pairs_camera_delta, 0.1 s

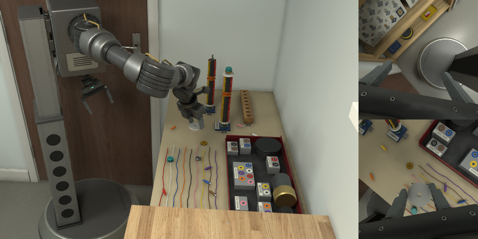R 71 15 1623, 25 64 73, 72 38 -58, 49. L -396 -67 1994, 39 87 29, -83 47 -29, 110. Base. Camera 1814, 1 -85 -53

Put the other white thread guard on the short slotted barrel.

R: position x=+9 y=-48 z=+31 grip=-6 | L: position x=+0 y=+0 z=+0 | base forward=+0 left=+0 turn_left=+0.0
